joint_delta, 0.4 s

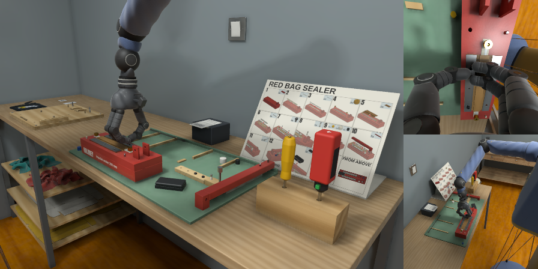R joints 83 18 -115 105 -67 -9 -15, 594 -1 83, -8 -3 -100, -98 -20 8, 0, tips 0 -12 159, 15 12 161, -15 9 159. Torso joints 899. Camera 260 -917 406, 54 79 -30, 82 -57 0

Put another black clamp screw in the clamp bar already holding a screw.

R498499499498501498499500t500499500i500501500m500500500
